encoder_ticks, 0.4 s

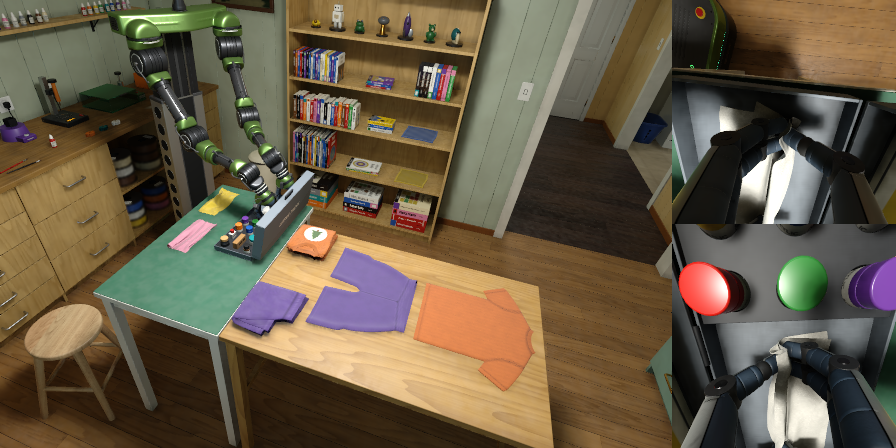R joints -4 33 54 15 -49 157, 722 -161 824, -1 0 -100, -93 -36 0, 0, tips 0 -6 141, 12 7 144, -12 6 144. L joints -24 36 48 -30 -58 -127, 683 3 823, -3 -1 -100, 94 33 -3, 0, tips 0 7 141, 12 -5 144, -12 -6 144. Torso joints 658. Base. Camera 1856 -1167 1895, -48 66 -58, 78 62 6
2008,2422,2663,2217,1487,3829,0,0,-6,141,12,7,144,-12,6,144,1777,2461,2596,1711,1387,602,0,0,7,141,12,-5,144,-12,-6,144,658,0,0,2048

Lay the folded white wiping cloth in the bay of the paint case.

2006,2443,2629,2218,1501,3827,41,0,-29,146,12,29,147,-12,28,146,1770,2448,2620,1711,1374,602,59,0,38,146,12,-39,147,-12,-38,147,658,0,0,2048
